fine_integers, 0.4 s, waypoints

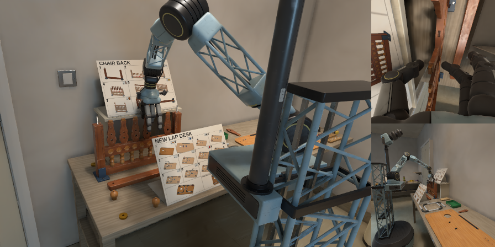R 686 325 1018, 17 5 -98, -97 -19 -17, 42, tips 0 -35 176, 30 91 178, 0 31 178, -30 91 178. Base. Camera -519 640 1469, 85 -38 -35, -39 -92 6
68553,32543,101840,-23143,19002,-1500,4236,0,-3486,17620,3034,9100,17795,0,3080,17812,-3034,9102,17800,0,0,0

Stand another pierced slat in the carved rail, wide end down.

68539,32589,101844,-23132,19027,-1491,3533,0,-2686,17620,3034,9082,17811,0,2430,17762,-3034,9082,17817,-17,1,-2
